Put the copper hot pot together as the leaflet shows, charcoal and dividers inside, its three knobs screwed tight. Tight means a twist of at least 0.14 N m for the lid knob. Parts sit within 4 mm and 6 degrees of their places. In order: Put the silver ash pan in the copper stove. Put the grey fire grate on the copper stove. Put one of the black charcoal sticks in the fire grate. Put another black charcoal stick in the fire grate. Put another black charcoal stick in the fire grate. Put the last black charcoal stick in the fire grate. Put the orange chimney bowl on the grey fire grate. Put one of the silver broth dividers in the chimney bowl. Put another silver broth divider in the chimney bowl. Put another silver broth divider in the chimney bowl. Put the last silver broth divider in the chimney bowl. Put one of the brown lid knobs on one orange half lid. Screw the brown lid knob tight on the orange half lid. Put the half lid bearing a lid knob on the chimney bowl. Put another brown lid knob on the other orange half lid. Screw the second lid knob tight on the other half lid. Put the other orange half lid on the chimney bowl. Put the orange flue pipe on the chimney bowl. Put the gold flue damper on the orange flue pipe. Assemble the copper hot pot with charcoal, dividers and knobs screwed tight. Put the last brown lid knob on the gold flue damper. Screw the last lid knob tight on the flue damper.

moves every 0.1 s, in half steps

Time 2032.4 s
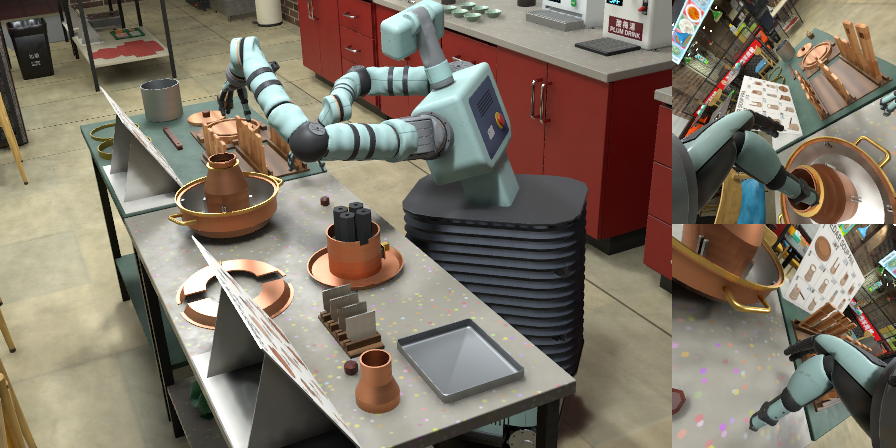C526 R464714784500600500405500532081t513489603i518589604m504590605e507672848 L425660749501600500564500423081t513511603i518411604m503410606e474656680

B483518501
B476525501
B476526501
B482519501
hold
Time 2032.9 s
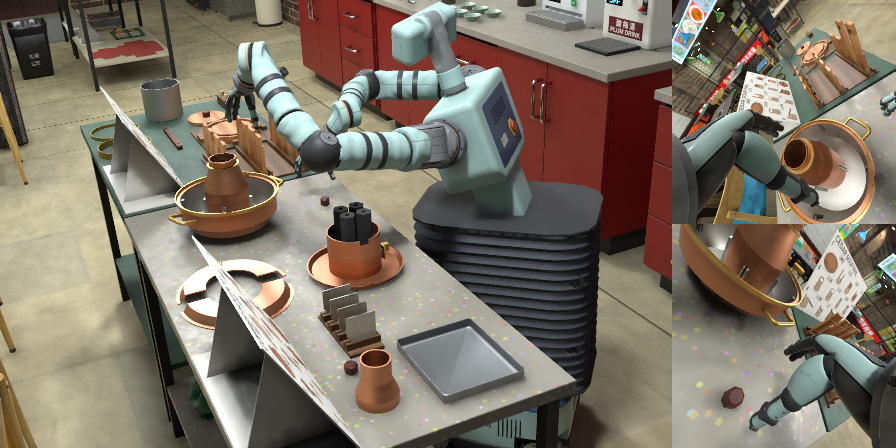C526 R471714767500600501405499532081t513489603i518589604m504590605e512672833 L431660731500600502565501424081t513511603i518411604m503410606e480656665

hold
hold
hold
hold
hold
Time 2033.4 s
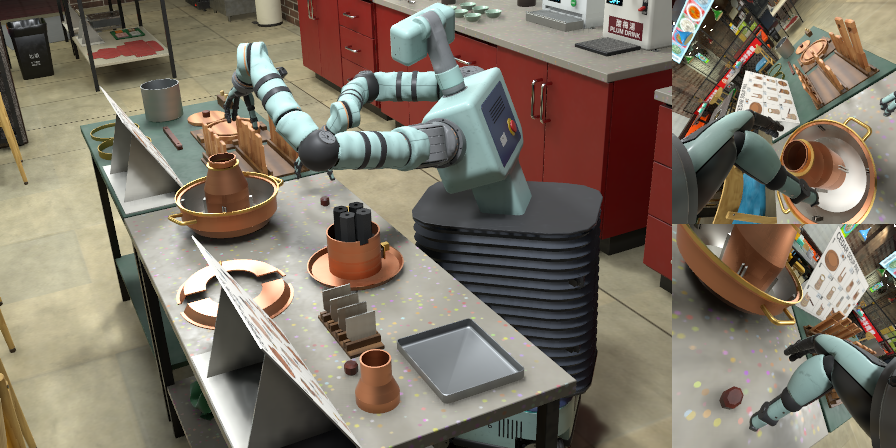C526 R470714768500600500405500532081t513489603i518589604m504590605e512672833 L430660733500600501565500424081t513511603i518411604m503410606e480656664

hold
hold
hold
hold
hold
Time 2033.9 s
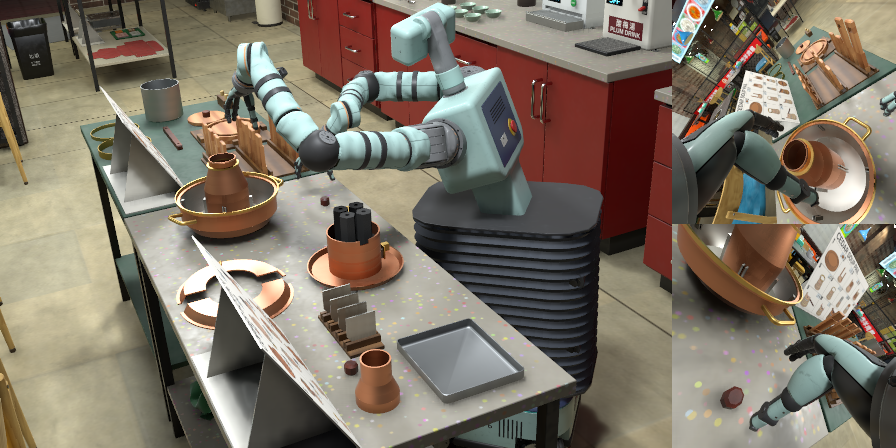C526 R470714769500600500405500532081t513489603i518589604m504590605e512672833 L430660733501600500565500424081t513511603i518411604m503410606e480656665

hold
hold
B504496500
B513486499
B522477498
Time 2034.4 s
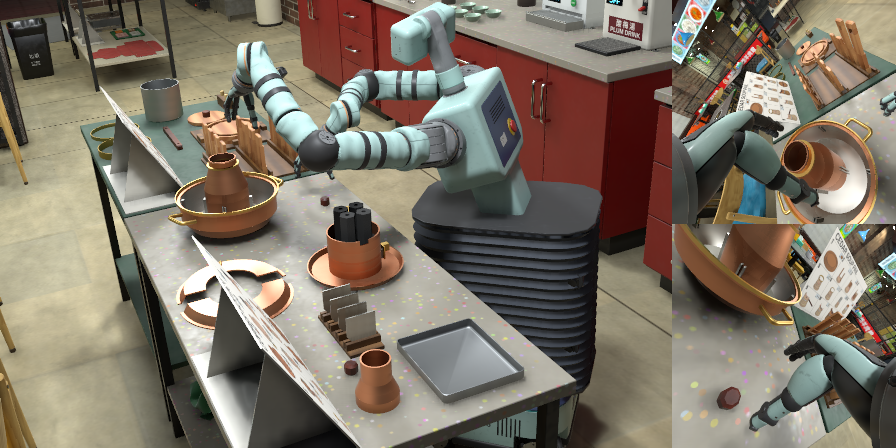C526 R469714771500600501405500532081t513489603i518589604m504590605e511672837 L430660735500600501564501424081t513511603i518411604m503410606e478656668

B524475498
B519480499
B509490499
hold
hold
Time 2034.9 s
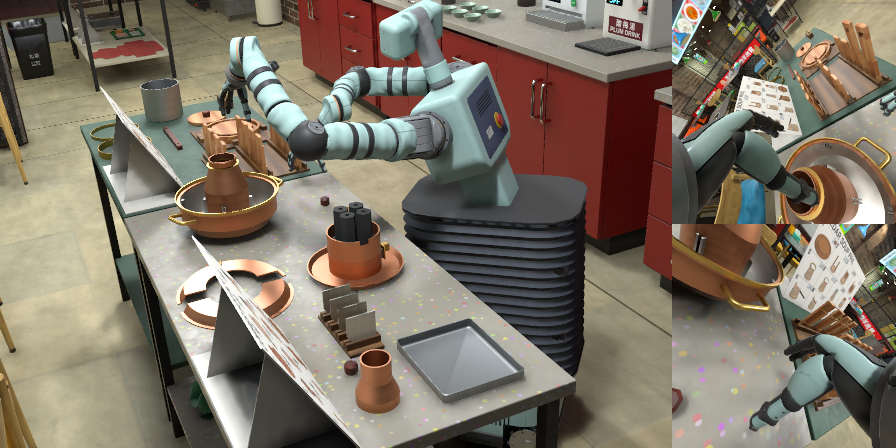C526 R464715784500600499406501533081t513489603i518589604m504590605e507672848 L425661750501600500564499423081t513511603i518411604m503410606e475656679

hold
hold
hold
hold
hold
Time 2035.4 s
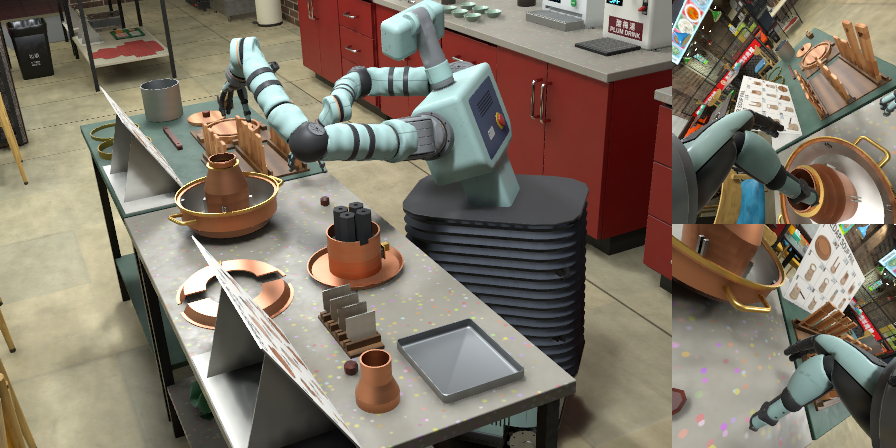C526 R465715783500600500406500533081t513489603i518589604m504590605e507672848 L425661749501600500564500423081t513511603i518411604m503410606e474656679

hold
hold
hold
hold
hold
